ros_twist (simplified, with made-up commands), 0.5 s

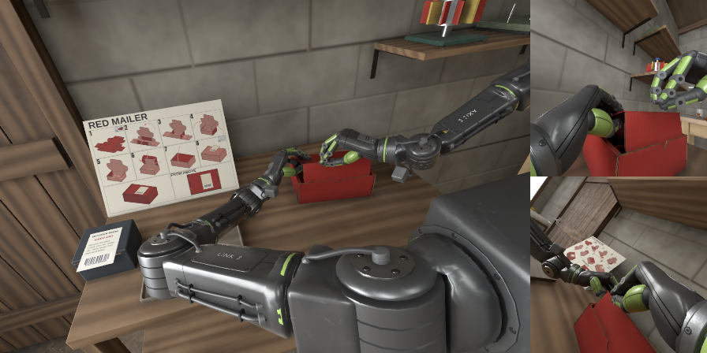R 470 71 1003, 49 51 -70, 49 51 71, 0, tips 14 40 124, 21 49 125, 4 49 125, -13 51 122, -27 53 109. L 547 90 957, 13 -95 -28, -67 12 -73, 1, tips 8 -44 121, 22 -57 125, 4 -64 128, -12 -69 121, -27 -55 109. Base. Camera -64 351 1379, 80 -17 -57, -26 -96 -8

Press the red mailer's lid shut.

right_twist: {linear: {x: 0.089, y: -0.084, z: 0.006}, angular: {x: -0.49, y: 0.40, z: 0.24}}
right_gripper: {position: 0.000}
right_thumb: {thumb_x: 0.000, thumb_y: 0.000, thumb_z: 0.000}
right_index: {index_x: 0.000, index_y: 0.000, index_z: 0.000}
right_middle: {middle_x: 0.000, middle_y: 0.000, middle_z: 0.000}
right_ring: {ring_x: 0.000, ring_y: 0.000, ring_z: 0.000}
right_little: {little_x: 0.000, little_y: 0.000, little_z: 0.000}
left_twist: {linear: {x: 0.000, y: 0.000, z: 0.000}, angular: {x: 0.00, y: 0.00, z: 0.00}}
left_gripper: {position: 0.000}
left_thumb: {thumb_x: 0.000, thumb_y: 0.000, thumb_z: 0.000}
left_index: {index_x: 0.000, index_y: 0.000, index_z: 0.000}
left_middle: {middle_x: 0.000, middle_y: 0.000, middle_z: 0.000}
left_ring: {ring_x: 0.000, ring_y: 0.000, ring_z: 0.000}
left_little: {little_x: 0.000, little_y: 0.000, little_z: 0.000}
cmd_vel: {linear: {x: 0.000, y: 0.000}, angular: {z: 0.000}}
